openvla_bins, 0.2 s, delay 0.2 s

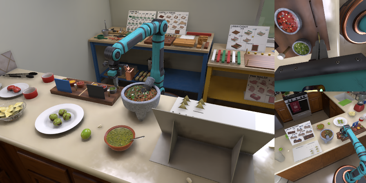R -144 -47 1358, 5 84 53, 37 -51 78, 1. Base. Camera 738, -5 -84 -54

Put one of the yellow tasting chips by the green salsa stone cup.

128 128 128 128 128 128 42 128 128 128
